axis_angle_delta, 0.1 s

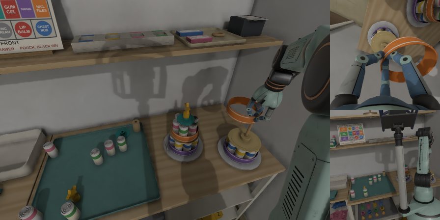R 358 -344 308, 8 -1 -100, 98 -15 8, 0, tips 0 -9 147, 5 4 146, -6 4 146. Base. Camera 51 179 729, 72 -29 -63, -37 -93 0

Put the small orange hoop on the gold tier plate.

position: -2.1 -3.1 -4.2; rotation: -0.37 -0.93 0.00 0.5; gripper: 0.2; thumb: 0.0 1.4 -0.8; index: -1.6 -1.0 -1.2; middle: 1.5 -1.0 -1.1
